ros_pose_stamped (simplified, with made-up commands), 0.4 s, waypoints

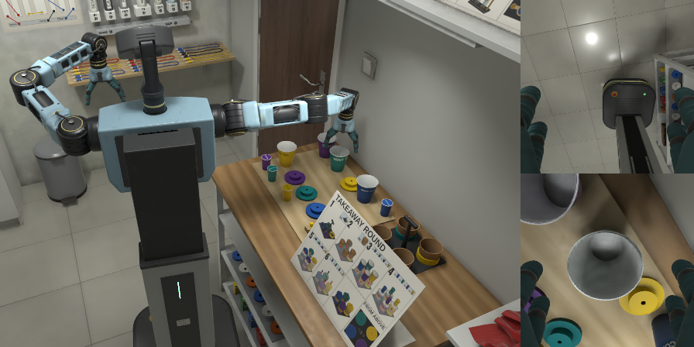R 298 -725 132, 0 1 -100, -45 -89 -1, 112, tips 19 -64 131, 19 64 131, -19 64 131, -19 -64 131. L 525 181 329, 0 0 -100, 0 -100 0, 112, tips 19 66 131, 19 -66 131, -19 -66 131, -19 66 131. Base. Camera -1175 -10 1207, 77 -20 -61, -23 -97 2
right_pose: {position: {x: 0.2983, y: -0.7246, z: 0.1317}, orientation: {x: -0.973, y: 0.233, z: 0.002, w: 0.003}}
right_gripper: {position: 0.1117}
right_thumb: {thumb_x: 0.0187, thumb_y: -0.0640, thumb_z: 0.1309}
right_index: {index_x: 0.0186, index_y: 0.0641, index_z: 0.1310}
right_middle: {middle_x: -0.0186, middle_y: 0.0639, middle_z: 0.1310}
right_ring: {ring_x: -0.0186, ring_y: -0.0641, ring_z: 0.1313}
left_pose: {position: {x: 0.5247, y: 0.1809, z: 0.3292}, orientation: {x: -1.000, y: 0.000, z: 0.001, w: 0.001}}
left_gripper: {position: 0.1117}
left_thumb: {thumb_x: 0.0186, thumb_y: 0.0661, thumb_z: 0.1310}
left_index: {index_x: 0.0186, index_y: -0.0661, index_z: 0.1310}
left_middle: {middle_x: -0.0186, middle_y: -0.0661, middle_z: 0.1310}
left_ring: {ring_x: -0.0186, ring_y: 0.0661, ring_z: 0.1310}
base: {forward: 0.0000, left: 0.0000, turn_left: 0.000}

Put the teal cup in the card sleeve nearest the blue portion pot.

right_pose: {position: {x: 0.3042, y: -0.7253, z: 0.1312}, orientation: {x: -0.973, y: 0.230, z: 0.000, w: -0.001}}
right_thumb: {thumb_x: 0.0186, thumb_y: -0.0634, thumb_z: 0.1311}
right_index: {index_x: 0.0186, index_y: 0.0644, index_z: 0.1315}
right_middle: {middle_x: -0.0186, middle_y: 0.0642, middle_z: 0.1313}
right_ring: {ring_x: -0.0186, ring_y: -0.0648, ring_z: 0.1317}
left_pose: {position: {x: 0.5240, y: 0.1811, z: 0.3295}, orientation: {x: -1.000, y: 0.000, z: 0.000, w: 0.001}}
